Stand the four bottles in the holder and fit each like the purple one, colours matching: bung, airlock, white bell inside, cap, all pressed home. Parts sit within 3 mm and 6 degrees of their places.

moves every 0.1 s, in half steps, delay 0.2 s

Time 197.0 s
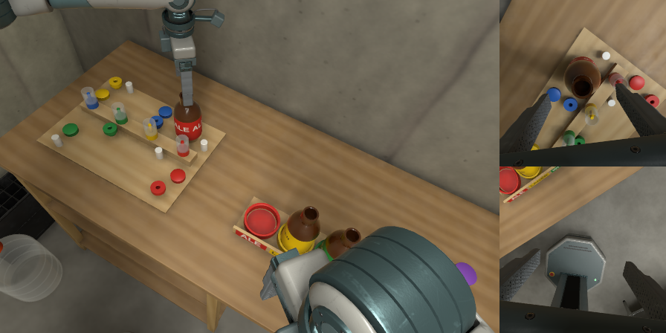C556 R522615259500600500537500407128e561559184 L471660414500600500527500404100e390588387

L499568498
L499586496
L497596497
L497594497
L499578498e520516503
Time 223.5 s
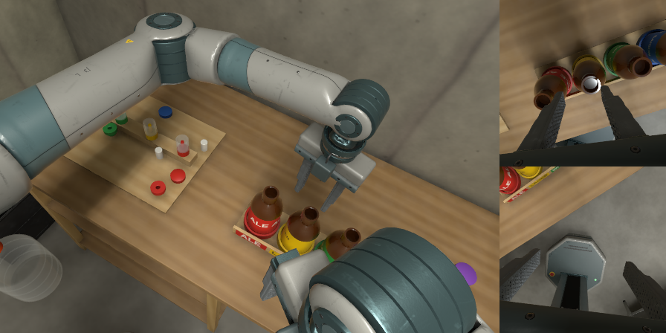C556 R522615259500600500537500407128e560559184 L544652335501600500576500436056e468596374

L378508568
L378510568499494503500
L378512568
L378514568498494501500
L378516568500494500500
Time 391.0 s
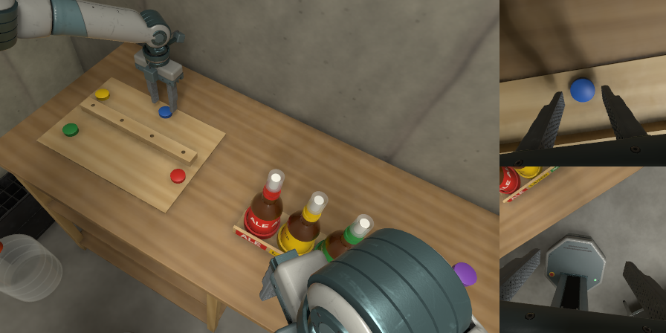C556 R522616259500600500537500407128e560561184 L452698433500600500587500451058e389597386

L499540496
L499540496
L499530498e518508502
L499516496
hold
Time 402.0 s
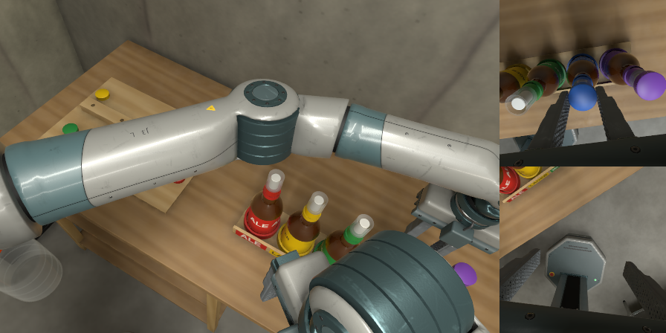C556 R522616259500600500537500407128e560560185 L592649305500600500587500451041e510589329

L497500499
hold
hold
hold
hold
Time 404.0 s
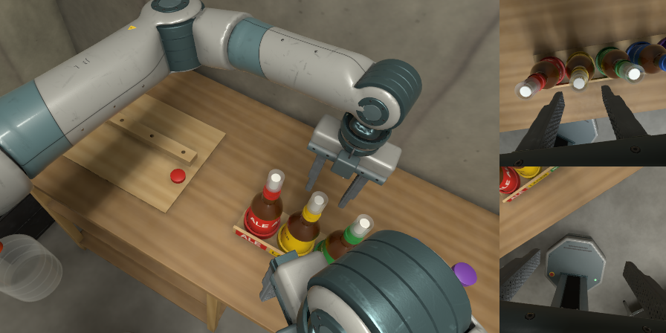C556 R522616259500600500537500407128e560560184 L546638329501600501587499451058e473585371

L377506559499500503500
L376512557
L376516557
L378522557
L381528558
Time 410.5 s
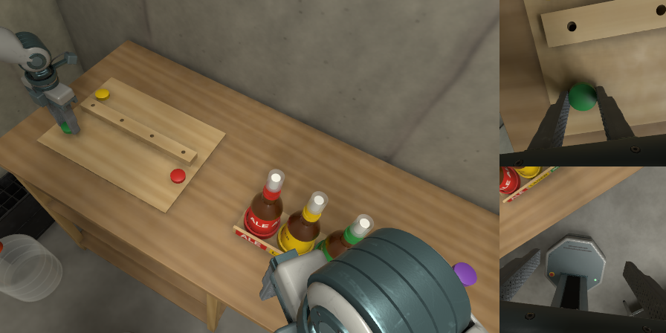C556 R522616259500600500537500407128e560560184 L385703410500600500587500451041e342579362

L499472498
L499486498
hold
hold
hold
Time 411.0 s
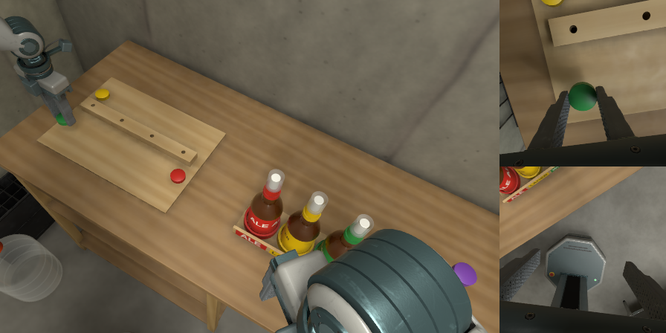C556 R522616259500600500537500407128e560560184 L385694410500600500587500451041e339576359

L515482488
L535468478
L568454464
L591450453
L607448444e517500517
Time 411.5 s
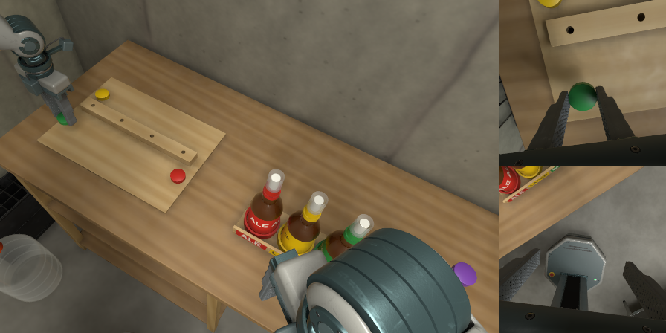C556 R522616259500600500537500407128e560560184 L388692409500600500587500451041e339575358

L612450440e524506523
L614452440e530514529
L613454438
L613456438
L614456440
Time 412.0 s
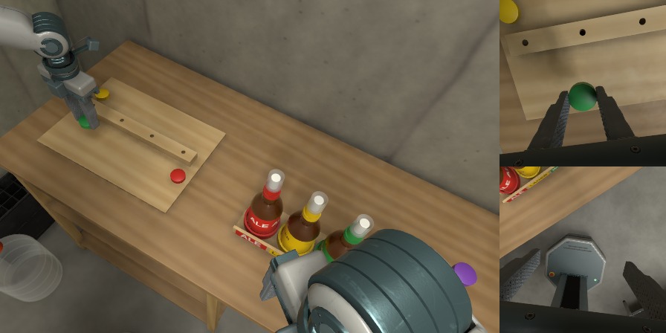C556 R522616259500600500537500407128e560560184 L410682398500600500587500451041e343575362

L614456440
L614454440
L614454440
L614454440
L614454440
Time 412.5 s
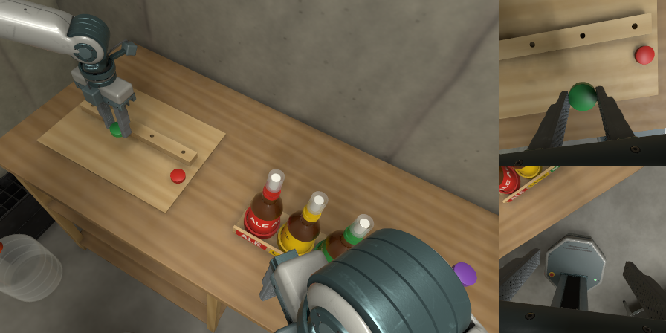C556 R522616259500600500537500407128e560560184 L434672386500600500587500451041e355579371

L614454440
L615454437
L613454438
L613454438
L614454440e636526532
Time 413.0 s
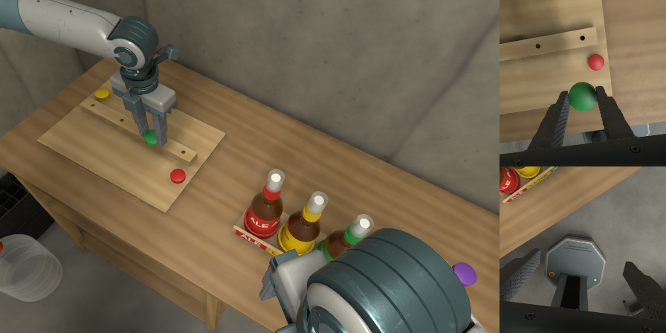C556 R522616259500600500537500407128e560560184 L459663373500600500587500451041e375586382

L614454440e641520523
L614454440e645510516
L614454440
L613454438
L613454438
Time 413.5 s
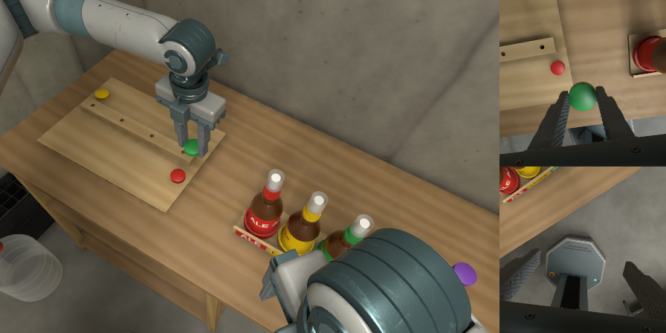C556 R522616259500600500537500407128e560560184 L484653361500600500587500451041e404592389

L613456438
L616462439
L617470436
L617478436
L619484436e632492452
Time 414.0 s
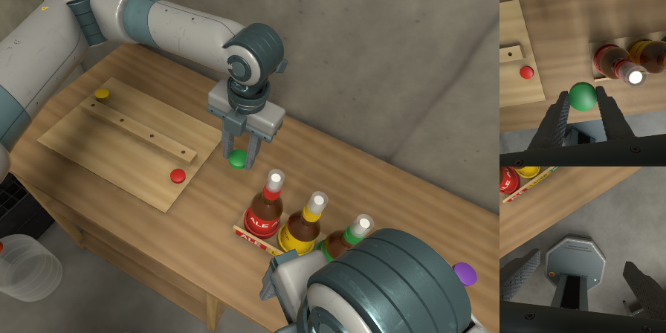C556 R522616259500600500537500407128e560560184 L509644348499600499587500451041e435592387

L620488438e629492445
L620490438e621490441
L619490436
L619492436
L621490435
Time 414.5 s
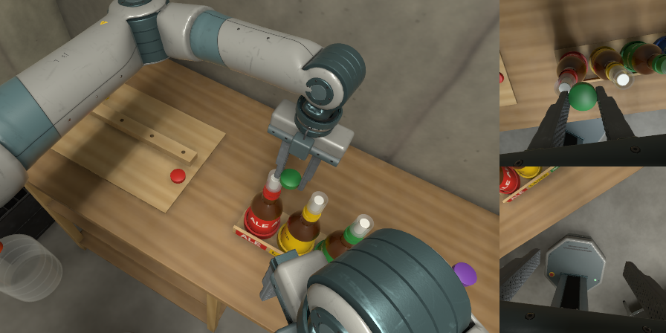C556 R522616259500600500537500407128e560560185 L535641335499600499587501451041e463590377

L618494438
L607498443
L589502453
L566506464
L543510477
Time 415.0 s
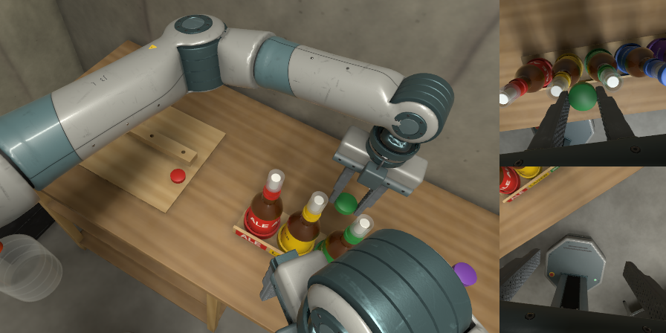C556 R522616259500600500537500407128e560560185 L561640322499600499587501451041e487589360

L521508488501500497500
hold
hold
hold
hold
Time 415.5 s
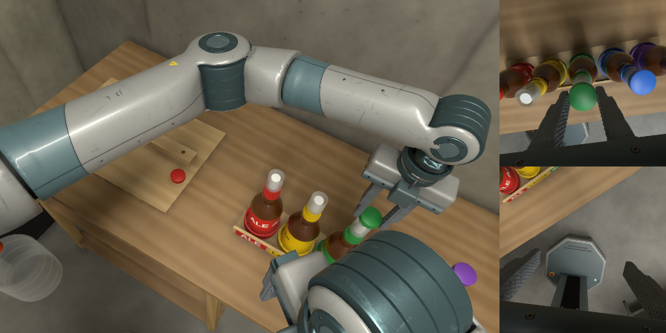C556 R522616259500600500537500407128e560560185 L571642318500600500587500451041e494589353

hold
hold
L497500499
hold
hold
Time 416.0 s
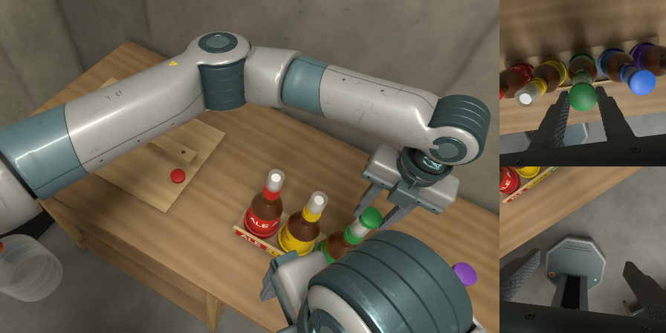C556 R522616259500600500537500407128e560560184 L571642318500600500587500451041e494589353

L497498499
hold
hold
L497498499
L497502499
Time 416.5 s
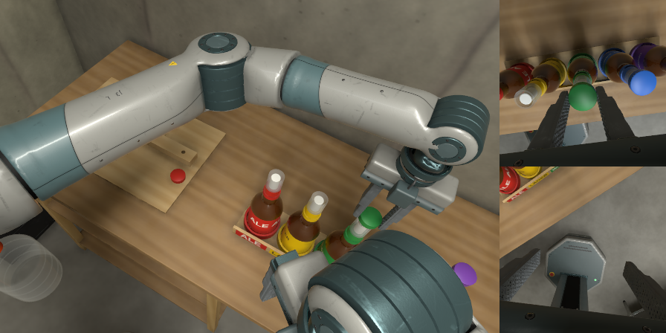C556 R522616259500600500537500407128e560560184 L571642318500600500587500451041e494589353

L497506499
L497510499
L497510499
L497512499
L497512499
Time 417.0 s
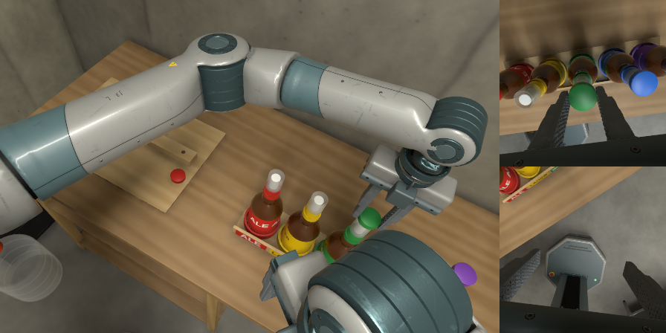C556 R522616259500600500537500407128e560560184 L571643318500600500587500451041e494590353

L497512499
L497512499
L497512499
L497512499
L497514497
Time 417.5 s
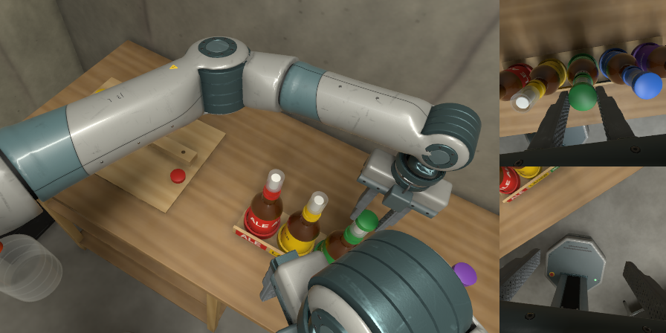C556 R522616259500600500537500407128e560560184 L571646318500600500587500451041e494591353

L499514496
L497514497
L497514497
L497518499
L497524499
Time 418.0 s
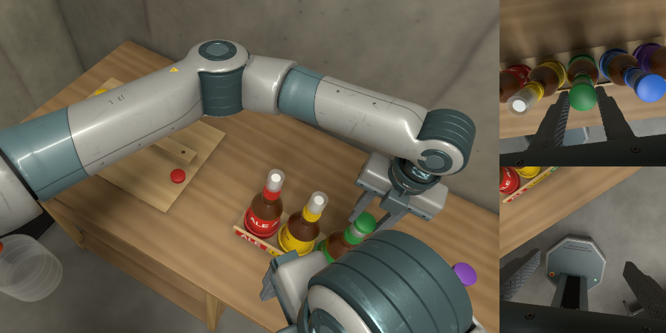C556 R522616259500600500537500407128e560560185 L571649318500600500587500451041e494593353

L497528499
L497532499
L497536499
L497542499
L497546499
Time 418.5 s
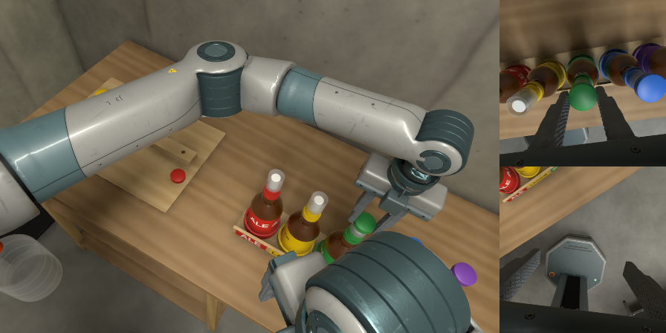C556 R522616259500600500537500407128e560560185 L571649318501600500587499451041e494593353

L500500500
hold
hold
L497498497
hold
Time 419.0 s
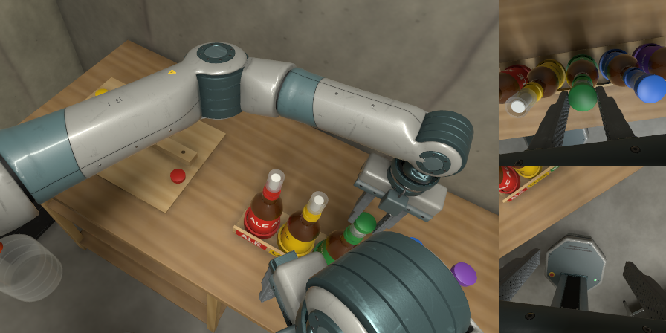C556 R522616259500600500537500407128e560561184 L571649318500600500587500451041e494594353

hold
L495498498
hold
hold
hold
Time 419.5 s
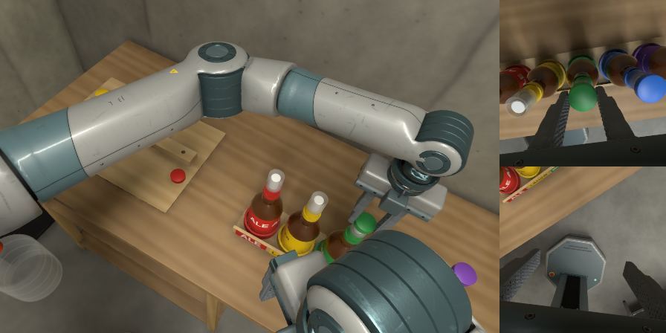C556 R522616259500600500537500407128e560560184 L571649318501600500587499451041e494594353

hold
L497496497
L497494497
hold
hold
L497494497501500502500
hold
hold
L497496499
L496498500501500502517
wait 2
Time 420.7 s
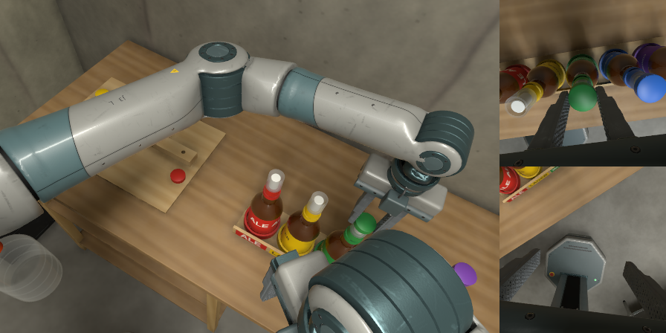C556 R522616259500600500537500407128e560560184 L571649318501600500587499451041e493594353

hold
L499500498500500500500
hold
hold
hold
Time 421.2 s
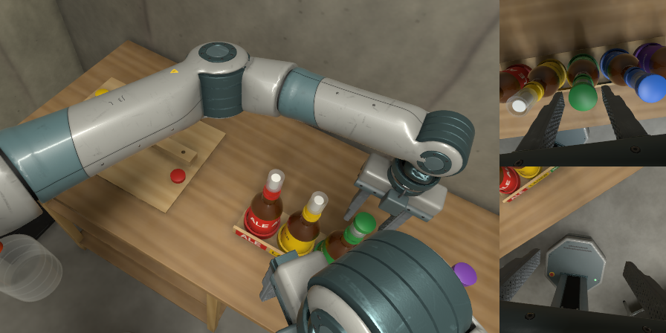C556 R522616259500600500537500407128e560560185 L571649318500600500587500451058e494594353

L496474500
L491450505
L472432528
L450434553
L429454578e438480562
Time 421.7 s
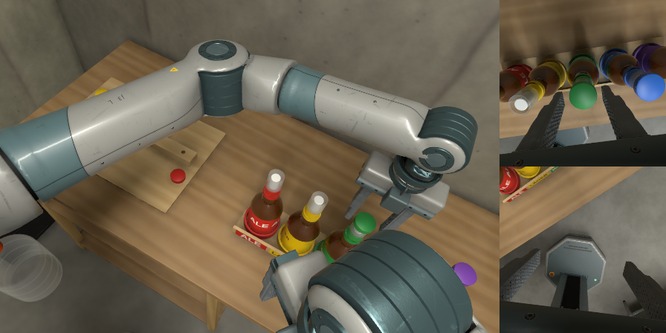C556 R522616259500600500537500407128e560560184 L570646318500600500587500451058e494592353

L416476594e422490572
L409492599
L409498599
L408500595
L405502594
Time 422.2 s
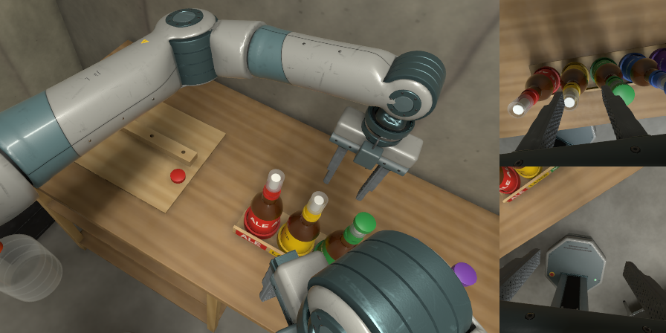C556 R522616259500600500537500407128e560560184 L556638334501600500587500451058e479588367

L404506592
L402512591
L404516590e397504545
L403522588
L404526585
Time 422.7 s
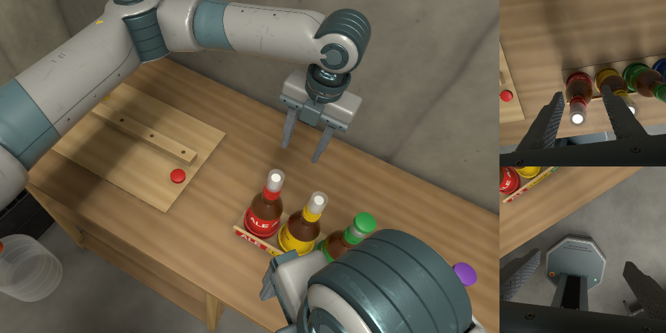C556 R522616259500600500537500407128e560560184 L537639355501600500587499451058e457591380

L403530584
L403534582
L402538580
L401540578
L399540579e398502507
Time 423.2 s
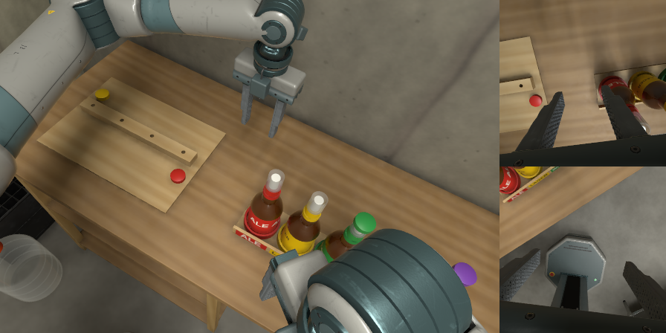C556 R522616259500600500537500407128e560561184 L516645374500600500587500451058e432593387

L401540576
L398538575
L397542573
L397540573
L397540573
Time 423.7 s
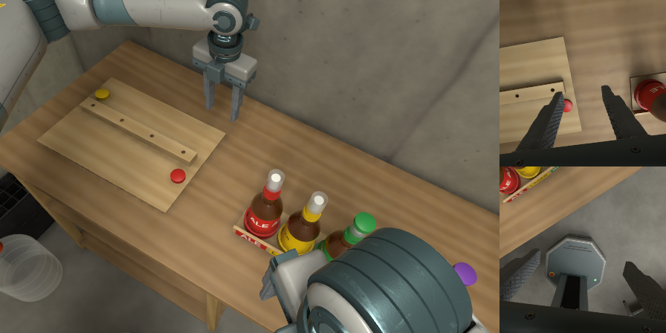C556 R522616259500600500537500407128e560560184 L494654391500600500587500451058e409593389

L395540572
L394540570
L393540568
L393540566
L392540564e440490482
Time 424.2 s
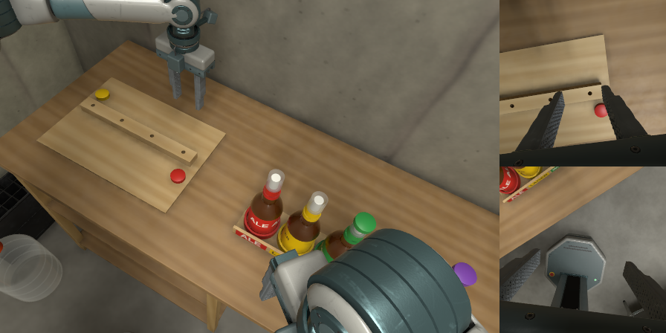C556 R522616259500600500537500407128e560560184 L472664407500600500587500451058e389591386

L391538563e445490484
L391538563e451492484
L391538563e458488486
L389540561e461492487
L388540560
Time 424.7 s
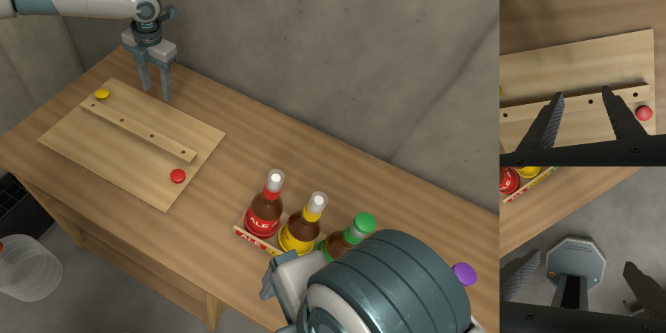C556 R522616259500600500537500407128e560561184 L449673422500600500587500451058e375588382

R499500496 L387540558
L387540558
L386540556
L386544554
L389546551
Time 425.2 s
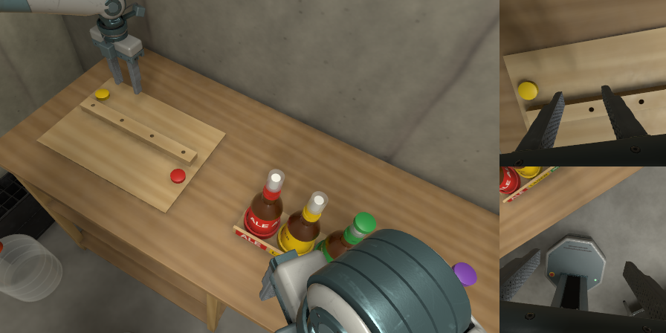C556 R522616259500600500537500407128e560561184 L425682435500600500587499451058e367586379

L403546543
L420544537
L448542522
L468536512
L486522503
